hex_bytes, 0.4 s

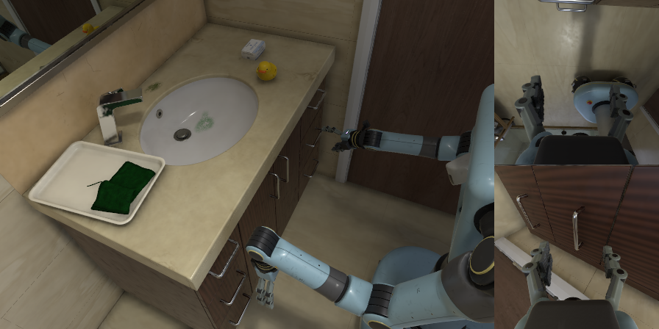R 250 1092 1060, -56 54 63, -50 -82 26, 85. L -8 1019 409, 11 99 -6, 46 0 89, 104. Camera 1241, -7 76 65, 100 9 0

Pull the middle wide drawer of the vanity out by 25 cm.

80981CA8F7F2801801B27800800800800800800000
